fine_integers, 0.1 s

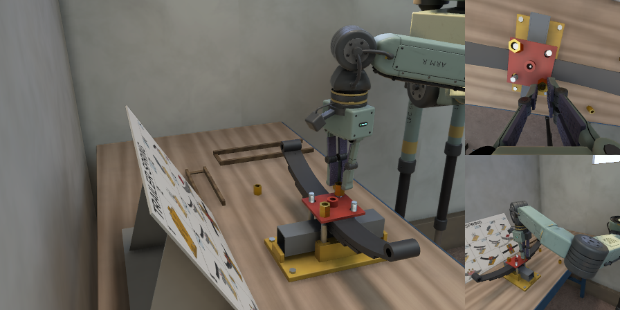R 688 129 139, 1 0 -100, -12 -99 0, 17. Base. Camera 1268 666 515, -49 -78 -39, -84 54 -3
68758,12886,13922,31331,-1859,130,1651,0,0,0

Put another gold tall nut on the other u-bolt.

68822,13146,13922,30077,-9037,109,822,3,-3,0
